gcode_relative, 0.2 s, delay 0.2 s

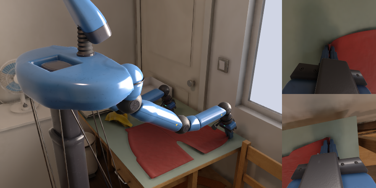R 751 -375 18, 34 -8 -94, -24 -97 0, 9. L 718 47 19, 34 -8 -94, -25 -97 -1, 9. Base. Camera -635 -1017 949, 64 65 -41, 71 -71 -2

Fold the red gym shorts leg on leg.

T1 G91 G1 X0.1 Y0.1 Z1.0 A0.0 B0.0 C0.0 S8.5
T2 G91 G1 X-0.2 Y0.0 Z1.0 A0.0 B0.0 C0.0 S8.2
